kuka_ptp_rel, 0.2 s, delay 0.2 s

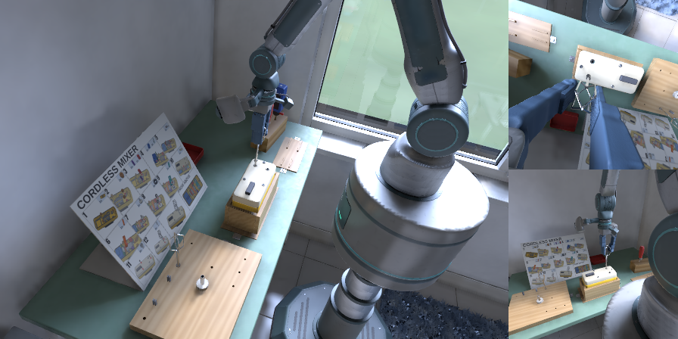R joints 12 27 125 0 28 -4, 450 -92 1027, -1 0 -100, 15 99 0, 27. Torso joints 319. Base. Camera 351 767 1661, 8 -75 -66, -97 -20 10

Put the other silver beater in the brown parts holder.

PTP_REL {A1 0.02, A2 -1.21, A3 0.19, A4 0.15, A5 1.10, A6 -10.33}
GRIP(0.0)
